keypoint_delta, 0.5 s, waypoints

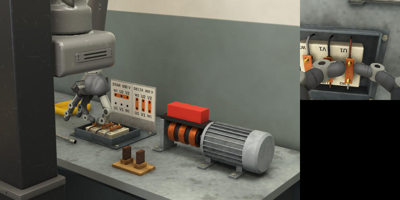R -183 526 1662, 4 100 -4, -77 6 63, 13, tips 0 -20 158, 30 119 162, 0 17 160, -30 119 161. Base. Camera 573, 0 26 97, 100 -1 0

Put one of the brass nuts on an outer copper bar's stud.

R527435484497501503504500497t500501500i500506496m500500500r500505496 B500500500
